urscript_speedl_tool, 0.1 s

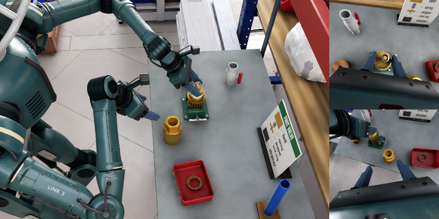R -41 873 679, 53 79 33, 53 0 -85, 70. L 119 952 828, 63 77 -9, -14 0 -99, 43. Camera 1071, 1 79 61, 100 -1 0

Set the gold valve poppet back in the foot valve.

speedl(in_tool([-0.038, 0.057, -0.030, -0.08, 0.00, 0.10]), a=5) # right
rq_move(93) # right
speedl(in_tool([-0.005, 0.000, 0.008, 0.00, 0.00, 0.00]), a=5) # left
rq_move(170) # left
